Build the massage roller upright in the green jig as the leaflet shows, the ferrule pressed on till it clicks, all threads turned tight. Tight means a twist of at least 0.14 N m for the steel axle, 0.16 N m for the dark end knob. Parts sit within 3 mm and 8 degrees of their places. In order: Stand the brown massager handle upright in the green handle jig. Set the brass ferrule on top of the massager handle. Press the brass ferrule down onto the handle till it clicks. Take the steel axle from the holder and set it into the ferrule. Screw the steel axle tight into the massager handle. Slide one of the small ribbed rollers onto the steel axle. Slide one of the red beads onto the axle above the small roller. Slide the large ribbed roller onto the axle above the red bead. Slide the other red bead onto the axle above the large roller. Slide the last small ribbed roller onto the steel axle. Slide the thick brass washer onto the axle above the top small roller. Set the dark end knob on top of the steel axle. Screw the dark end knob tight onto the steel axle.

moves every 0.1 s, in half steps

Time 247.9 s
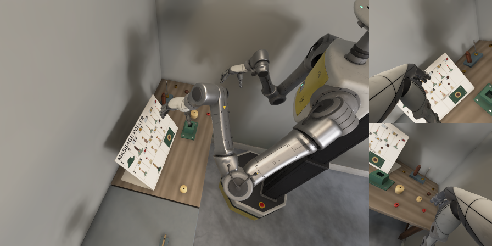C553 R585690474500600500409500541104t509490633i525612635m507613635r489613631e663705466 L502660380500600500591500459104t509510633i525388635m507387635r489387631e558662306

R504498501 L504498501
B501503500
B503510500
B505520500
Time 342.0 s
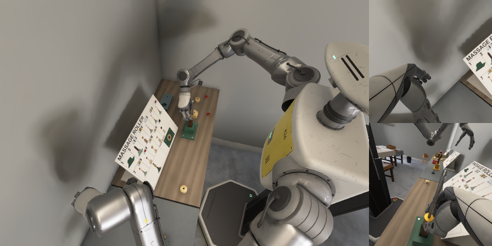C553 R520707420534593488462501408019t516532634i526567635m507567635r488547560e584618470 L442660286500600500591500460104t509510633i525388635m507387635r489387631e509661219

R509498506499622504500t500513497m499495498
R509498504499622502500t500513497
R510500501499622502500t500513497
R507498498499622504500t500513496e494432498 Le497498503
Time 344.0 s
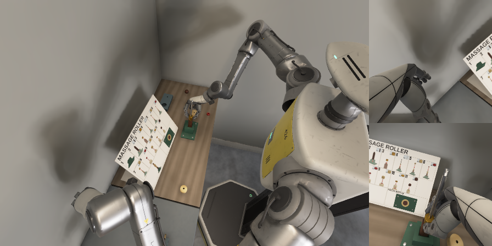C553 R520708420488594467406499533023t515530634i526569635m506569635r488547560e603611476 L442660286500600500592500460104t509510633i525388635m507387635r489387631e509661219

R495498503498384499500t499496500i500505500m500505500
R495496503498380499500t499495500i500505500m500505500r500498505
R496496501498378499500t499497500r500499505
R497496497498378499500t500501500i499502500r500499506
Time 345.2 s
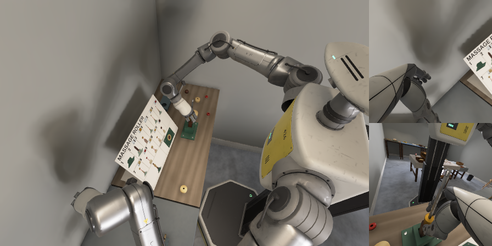C553 R521708420526594523565500424032t515526634i525574635m506575635r489543571e554613452 L442660286500600500592500460104t509510633i525388635m507387635r489387631e509661219

R509498496502380499500
R509496496502380499500
R511496499502378499500
R510496501502378499500
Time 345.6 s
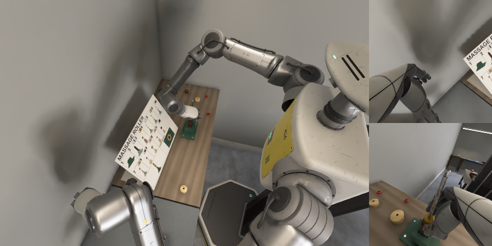C553 R521708420499593536600501500032t515526634i525574635m506575635r489543571e542606440 L442660285500600500592500460104t509510633i525388635m507387635r489387631e510661219

R509498504502380499500e469452453
R509498504501380498500e474448456
R509496506501378498500
R507496506501378498500e496458484
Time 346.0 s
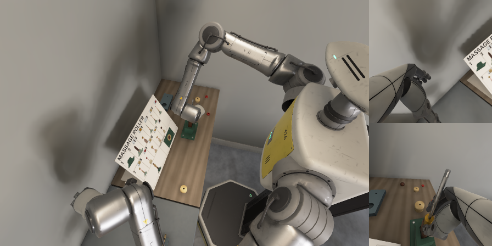C553 R521707421472593522564500577032t515526634i525574635m506575635r489543571e538594432 L442660285500600500592500460104t509510633i525388635m507387635r489387631e509660219

R507498506501388498500e510476509
R505498505500402500500e522486528
R505498505502430501500e524496535
R504500501502466501500
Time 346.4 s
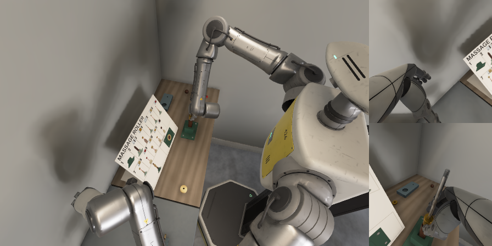C553 R521707421465594503508500600032t515526634i525574635m506575635r489543571e541591437 L442660286500600500592500460104t509510633i525388635m507387635r489387631e509661219

hold
hold
hold
R504498501t501503500i500497500m500496500
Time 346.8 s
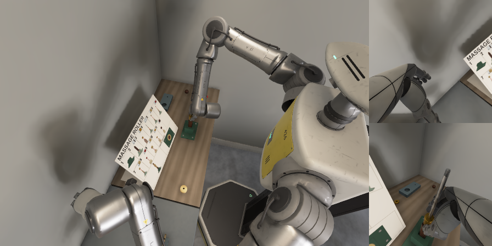C553 R521707420465594503507499600032t515527634i525574635m506574635r489543571e542591437 L442660285500600500592500460104t509510633i525388635m507387635r489387631e509661219

Rt501505500i500495500m500495500
Ri500495500m500495500
Rt501504500i500495500m500495500
Rt500499500i500495500m500495500
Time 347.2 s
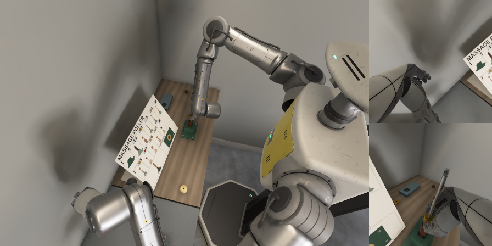C553 R521707421465593503507499600022t515531634i525568636m506568636r489543571e542591437 L442660286500600500592500460104t509510633i525388635m507387635r489387631e509661219

Ri500495500m500499500
Rt500505499i500499499m500499499
Rt501512498i500499499m500498499r500500498
Rt501514497i499498499m500495498r500500497
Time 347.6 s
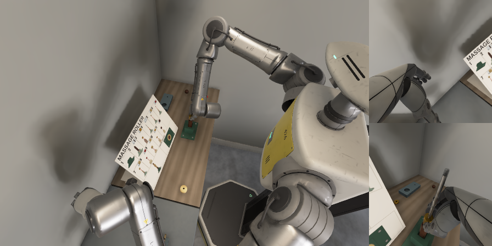C553 R521707421465594503507499600020t515531634i526568635m506568635r489543571e542591437 L442660286500600500592500460104t509510633i525388635m507387635r489387631e509661219

Rt501509498i499496499m500495498r500500497
R502500501499518502500t501509498i499494499m500494498r500500497
R502500499499550502500t501509498r500500497
R501500496500582500500t501510497i499494498r500500497
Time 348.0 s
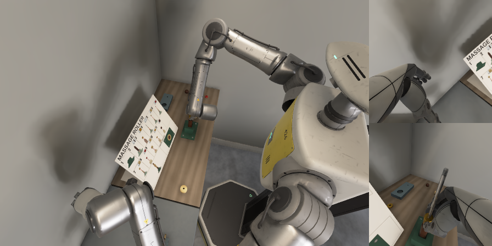C553 R521707421465593509523500597019t515532634i526567636m507567635r489543567e541593437 L442660286500600500592500460104t509510633i525388635m507387635r489387631e509661219

R499500496500604500500t501512497m500494498r500500497
R497500495500616500500t501513496i499494498m500493497r500501497
R497500495499620502500t501513496r500501497
R497500497499622502500t501513496e510552517
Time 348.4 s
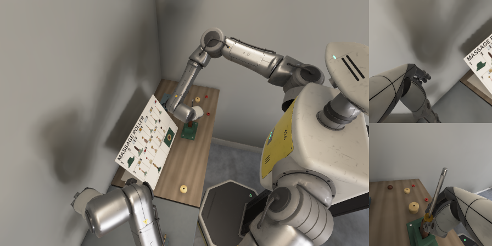C553 R521707420482593532586499552019t516532634i526567635m507567635r489544563e541604438 L442660286500600500592500460104t509510633i525388635m507387635r489387631e509661219

R496500499499620502500t501513496r500501498
R494500500499620502500t501513497m500494498
R495500503499620502500t501513497r500502499
R497500505499620502500t501513497
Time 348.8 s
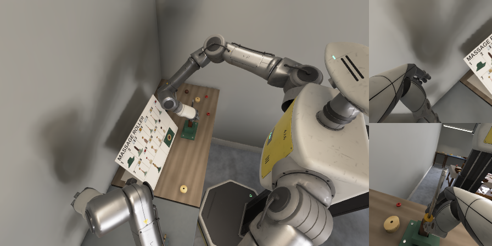C553 R521707420516593534591500458019t515532634i526567635m507567635r489546561e546614444 L442660286500600500592500460104t509510633i525388635m507387635r489387631e509661219

R496500507499620504500t501513496
R498500508499622504500t501513496
R499500510499622502500t501513496e586522568
R501500511499622502500t501513496e596508568
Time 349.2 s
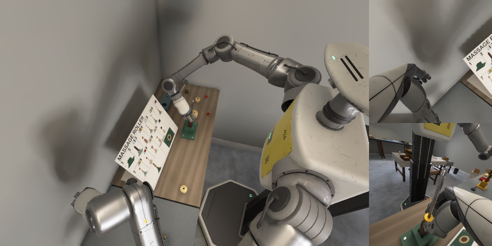C553 R520708420534593514536501407019t515532634i526567635m507567635r489547561e560620457 L442660286500600500591500460104t509510633i525388635m507387635r489387631e509661219

R503500511499622502500t501513496
R506500510499622502500t501513497
R506500510499622504500
R508498508499622504500
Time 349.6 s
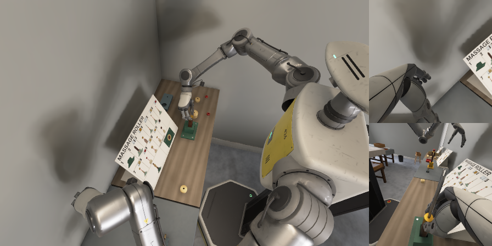C553 R520708421530593481443501418019t515532634i526567635m507567635r489547561e585618470 L442660286500600500592500460104t509510633i525388635m507387635r489387631e510661219

R511498507499622502500
R511500505499622502500
R510500501499622502500
R507498496499620504500e494432498 Le497502503
